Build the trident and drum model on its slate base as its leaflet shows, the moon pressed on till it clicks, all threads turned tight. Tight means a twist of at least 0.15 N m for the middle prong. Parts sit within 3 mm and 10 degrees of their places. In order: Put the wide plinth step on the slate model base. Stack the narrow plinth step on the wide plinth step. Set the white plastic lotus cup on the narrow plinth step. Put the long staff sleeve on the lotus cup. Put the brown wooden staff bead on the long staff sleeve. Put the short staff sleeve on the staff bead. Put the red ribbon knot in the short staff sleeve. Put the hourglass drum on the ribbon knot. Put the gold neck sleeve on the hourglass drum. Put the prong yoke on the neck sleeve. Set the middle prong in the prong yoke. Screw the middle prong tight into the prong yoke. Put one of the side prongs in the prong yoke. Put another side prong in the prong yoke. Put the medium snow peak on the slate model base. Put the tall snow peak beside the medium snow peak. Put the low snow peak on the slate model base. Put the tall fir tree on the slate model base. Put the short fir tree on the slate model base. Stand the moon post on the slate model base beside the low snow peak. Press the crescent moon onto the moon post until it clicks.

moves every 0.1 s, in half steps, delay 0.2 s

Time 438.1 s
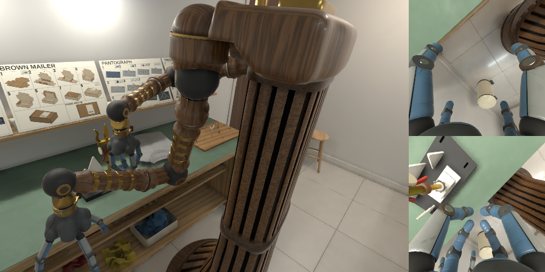C527 R428658468507599509568501427029t500476678i524500678m500524679r476500678e469569554 L407682381500600500558500582195t500610679i610500679m500390679r390500679e483643446

R551504599502544502500e567512590
R549504600502544502500
R549504600502544502500
R549504600502542502500
R547504600502542502500e586504573
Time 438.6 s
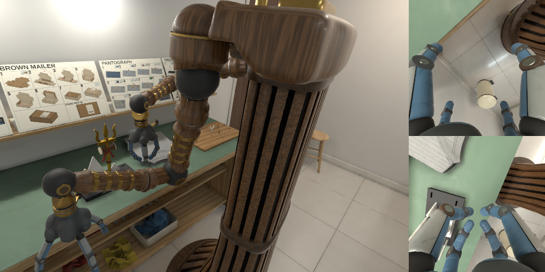C527 R442659498506600507527505404029t500476678i524500678m500524679r476500678e486572580 L407682381500600500558500582195t500610679i610500679m500390679r390500679e483643446

R547504600502542502500e589500567
R547504600502542502500e594502562
R547506600502542502500e599504557
R545504600502542502500e600502551
R545504600502540502500
